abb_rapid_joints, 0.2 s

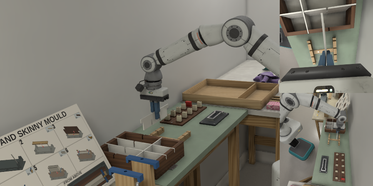R joints -23 46 70 0 65 -86, 671 257 121, 0 -1 -100, 95 32 0, 3. Torso joints 506. Camera -549 1188 662, 79 -55 -27, -59 -80 -8
MoveAbsJ [-23.0,45.7,69.6,-0.4,64.9,-85.6], vmax, fine, tool0;
g_MoveTo 3.1;
Set_torso [505.6];

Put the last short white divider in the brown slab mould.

MoveAbsJ [-27.5,47.4,66.3,-0.1,66.3,-81.7], vmax, fine, tool0;
g_MoveTo 0.1;
